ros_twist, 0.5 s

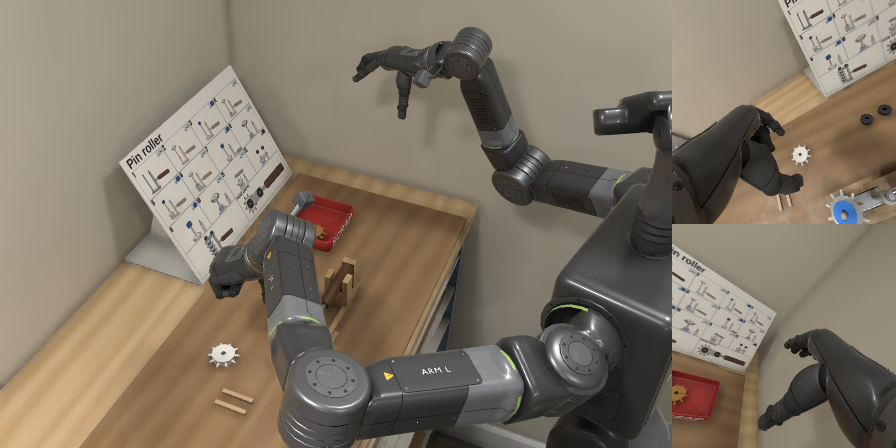R 598 -182 330, 38 -1 -92, 92 0 38, 96, tips 15 -12 123, 21 106 124, 4 106 125, -13 107 122, -28 104 102. L 534 283 186, 4 -16 -99, -96 -26 1, 42, tips 15 -8 124, 15 -86 126, 7 -44 74, -10 -40 66, -21 -39 60. Base. Camera -148 914 1100, 47 -61 -64, -78 -62 1

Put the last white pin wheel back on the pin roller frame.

right_twist: {linear: {x: -0.001, y: 0.000, z: 0.000}, angular: {x: 0.00, y: 0.00, z: 0.00}}
right_gripper: {position: 0.096}
right_thumb: {thumb_x: 0.000, thumb_y: 0.000, thumb_z: 0.000}
right_index: {index_x: 0.000, index_y: 0.000, index_z: 0.000}
right_middle: {middle_x: 0.000, middle_y: 0.000, middle_z: 0.000}
right_ring: {ring_x: 0.000, ring_y: 0.000, ring_z: 0.000}
right_little: {little_x: 0.000, little_y: 0.000, little_z: 0.000}
left_twist: {linear: {x: 0.074, y: 0.050, z: -0.173}, angular: {x: 0.00, y: 0.00, z: 0.00}}
left_gripper: {position: 0.042}
left_thumb: {thumb_x: 0.000, thumb_y: 0.000, thumb_z: 0.000}
left_index: {index_x: 0.000, index_y: 0.000, index_z: 0.000}
left_middle: {middle_x: 0.000, middle_y: 0.000, middle_z: 0.000}
left_ring: {ring_x: 0.000, ring_y: 0.000, ring_z: 0.000}
left_little: {little_x: 0.000, little_y: 0.000, little_z: 0.000}
cmd_vel: {linear: {x: 0.000, y: 0.000}, angular: {z: 0.000}}
